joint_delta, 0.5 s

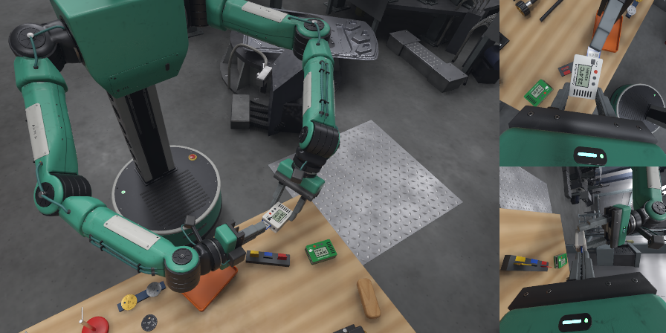R joints 62 18 -51 55 125 -67 8, 765 -16 154, 1 97 -22, -6 22 97, 1. L joints 91 26 -95 69 110 -62 142, 753 73 140, 12 -47 -87, -97 -25 0, 49. Torso joints 637. Camera 1021 -269 854, -48 39 -79, 60 80 4

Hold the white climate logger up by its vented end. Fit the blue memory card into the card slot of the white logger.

R502497478508513520500499 L500500501501501502503490 T499
